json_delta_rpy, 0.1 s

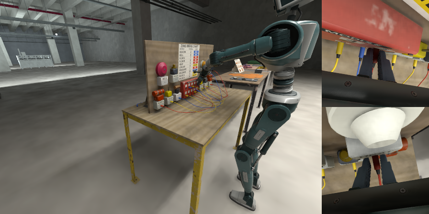R 613 -408 233, 49 -18 -85, 0 -98 21, 20. L 612 -104 122, 49 -37 -79, 0 -90 43, 11. Base. Camera -8 1164 420, 62 -69 -37, -75 -66 -2

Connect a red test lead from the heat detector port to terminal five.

{"right": {"grip": 0.23}, "left": {"grip": 0.00}}
